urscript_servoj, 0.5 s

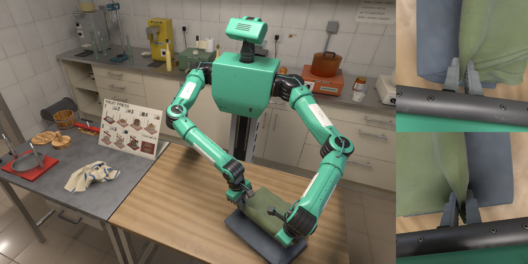R joints 81 -3 -101 65 -85 61 2, 606 189 95, -3 31 -95, 90 -41 -16, 11. L joints 73 39 -81 56 -86 92 -98, 690 362 94, -25 -17 -95, -89 43 16, 9. Torso joints 689. Camera 1311 291 985, -74 -34 -58, -41 91 0
servoj([1.4162, -0.0590, -1.7671, 1.1340, -1.4844, 1.0563, 0.0349]) # right
rq_move(230) # right
servoj([1.2752, 0.6726, -1.4139, 0.9718, -1.5047, 1.6107, -1.7170]) # left
rq_move(234) # left
set_torso([0.689])

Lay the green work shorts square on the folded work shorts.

servoj([1.3595, -0.0780, -1.7644, 0.9889, -1.4705, 1.0463, -0.0963]) # right
rq_move(236) # right
servoj([1.2644, 0.5215, -1.4248, 0.7144, -1.5232, 1.5788, -1.8293]) # left
rq_move(238) # left
